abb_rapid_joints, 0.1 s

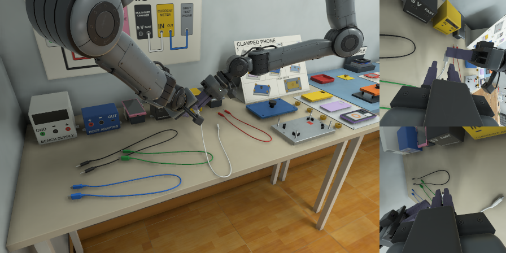R joints -22 16 -46 107 -7 -37 57, 229 85 113, 34 62 -71, 4 -76 -65, 8. L joints -29 61 -46 118 1 -2 63, 189 147 133, 40 -69 -60, -34 -72 60, 29. Torso joints 622. Base. Camera -410 654 543, 65 -55 -52, -64 -77 1
T_ROB_R: MoveAbsJ [-22.1,15.6,-46.1,106.9,-6.5,-36.7,56.9], vmax, fine, tool0;
T_ROB_R: g_MoveTo 7.9;
T_ROB_L: MoveAbsJ [-29.2,61.0,-45.5,118.3,1.0,-2.0,63.5], vmax, fine, tool0;
T_ROB_L: g_MoveTo 28.7;
Set_torso [622.2];
Set_base [0.0,0.0,0.0];

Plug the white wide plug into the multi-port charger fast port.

T_ROB_R: MoveAbsJ [-21.3,16.6,-46.0,106.0,-9.9,-31.9,57.4], vmax, fine, tool0;
T_ROB_R: g_MoveTo 0.3;
T_ROB_L: MoveAbsJ [-25.7,58.7,-46.3,115.7,-4.4,-0.3,65.6], vmax, fine, tool0;
